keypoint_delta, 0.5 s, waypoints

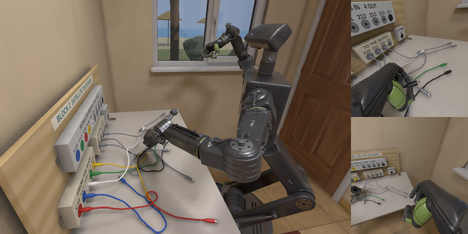R 210 167 1145, -23 82 -52, -91 1 41, 10, tips 17 29 107, 17 65 108, 7 44 74, -10 40 66, -21 40 59. L -65 496 701, 26 87 43, 86 -1 -50, 1, tips 17 -35 106, 19 -56 108, 7 -46 62, -10 -43 56, -22 -42 50. Base. Camera 574, 1 45 89, 100 -3 0

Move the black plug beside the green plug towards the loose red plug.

R500500500504500498496500502t501500500i500500500m500500500l500500500 L511507389520499477534499480t502487493i502512493m500500500r500500500l501501501 B500500500
